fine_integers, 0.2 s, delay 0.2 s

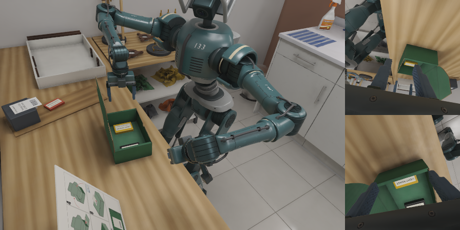R 398 -114 961, 3 4 -100, -91 41 -2, 95. L 442 322 1011, -17 -62 -77, 96 -28 1, 40. Base. Camera 827 694 1614, -53 -57 -64, -77 63 7
39825,-11437,96067,-16745,26001,176,9517,44207,32169,101127,20954,15676,-7543,4040,0,0,0

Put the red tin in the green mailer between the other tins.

41006,-21711,97271,-12785,27107,388,9517,44199,32160,101183,20959,15678,-7530,4040,6,3,2
